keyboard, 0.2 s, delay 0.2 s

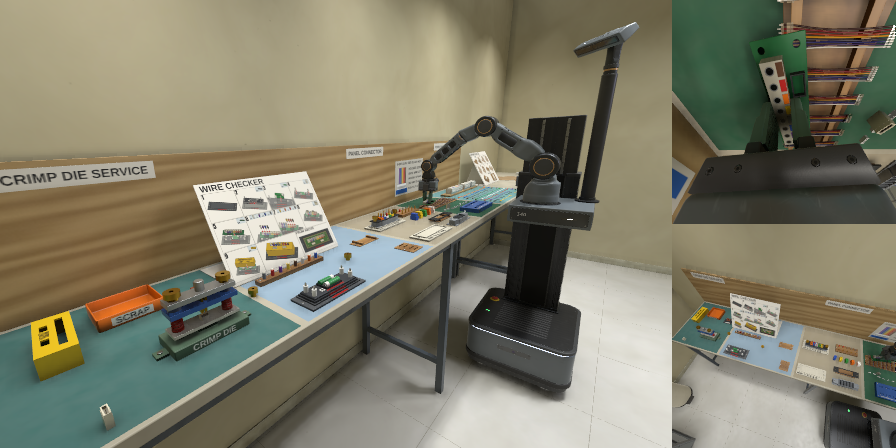R 512 331 1719, 0 100 0, 85 0 -53, 19. Base. Camera 366, -1 26 97, 100 3 0

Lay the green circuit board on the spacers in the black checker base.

> r4 x19
